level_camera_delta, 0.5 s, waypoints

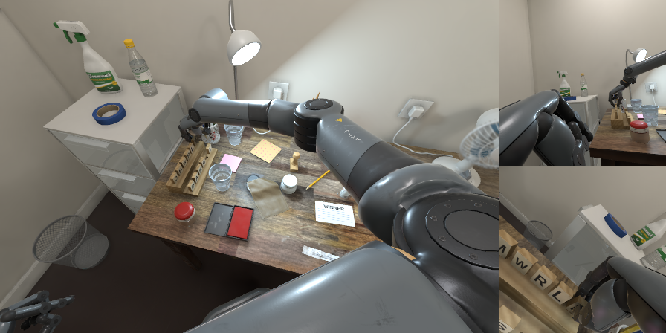R -223 558 575, -3 99 12, -98 -6 21, 7, tips 17 35 123, 25 59 125, 6 59 124, -13 40 61. L -386 502 33, 43 64 63, 32 55 -77, 0, tips 24 -44 81, 23 -47 124, 6 -44 75, -13 -40 67. Base. Head -22 52. Camera 637, 0 79 62, 100 0 0

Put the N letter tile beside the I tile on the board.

R515449487501506502493t502512496i499493498m500494497r500501496 L500500500t500500499i500500500m500500500r500500500 B500500500
